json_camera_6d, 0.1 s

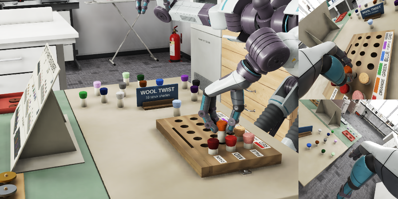R 27 -415 2014, 4 95 30, -83 19 -52, 119, tips 21 -14 152, 30 130 154, 6 130 155. L 201 70 1206, 3 95 31, 89 12 -45, 16, tips 21 -39 153, 34 -77 155, 9 -76 155. Base. Camera 1366, -4 -95 -30
{"right": {"position": [0.027, -0.415, 2.014], "rotation": [0.555, 0.232, -0.799, -0.831, 0.195, -0.520], "gripper": 0.119, "thumb": [0.021, -0.014, 0.152], "index": [0.030, 0.130, 0.154], "middle": [0.006, 0.130, 0.155]}, "left": {"position": [0.201, 0.070, 1.206], "rotation": [0.464, -0.286, 0.839, 0.885, 0.115, -0.450], "gripper": 0.016, "thumb": [0.021, -0.039, 0.153], "index": [0.034, -0.077, 0.155], "middle": [0.009, -0.076, 0.155]}, "base": [0.000, 0.000, 0.000]}

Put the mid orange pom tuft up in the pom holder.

{"right": {"position": [0.027, -0.416, 2.014], "rotation": [0.554, 0.231, -0.799, -0.832, 0.194, -0.520], "gripper": 0.119, "thumb": [0.021, -0.014, 0.152], "index": [0.030, 0.130, 0.154], "middle": [0.006, 0.130, 0.155]}, "left": {"position": [0.202, 0.081, 1.209], "rotation": [0.464, -0.286, 0.839, 0.885, 0.115, -0.450], "gripper": 0.002, "thumb": [0.022, -0.049, 0.151], "index": [0.033, -0.071, 0.153], "middle": [0.009, -0.071, 0.153]}, "base": [0.000, 0.000, 0.000]}
